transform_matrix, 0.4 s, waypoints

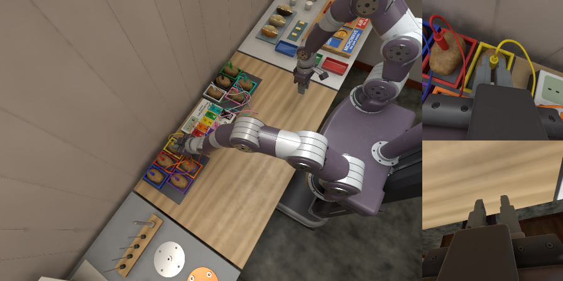R 295 -206 114, -21 2 -98, -10 -100 0, 25. L 674 325 72, 78 17 -61, 20 -98 -1, 11. Base. Camera 229 487 1017, 30 -26 -92, -83 -54 -12
right matrix: 0.973 -0.100 -0.208 0.295 -0.098 -0.995 0.019 -0.206 -0.209 0.002 -0.978 0.114; gripper: 0.025
left matrix: 0.595 0.204 0.778 0.674 0.112 -0.979 0.171 0.325 0.796 -0.014 -0.605 0.072; gripper: 0.011
base: 0.000 0.000 0.000

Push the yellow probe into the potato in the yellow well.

right matrix: 0.972 -0.100 -0.211 0.297 -0.098 -0.995 0.019 -0.205 -0.212 0.002 -0.977 0.114
left matrix: 0.621 0.201 0.758 0.674 0.118 -0.979 0.164 0.324 0.775 -0.012 -0.632 0.072; gripper: 0.000
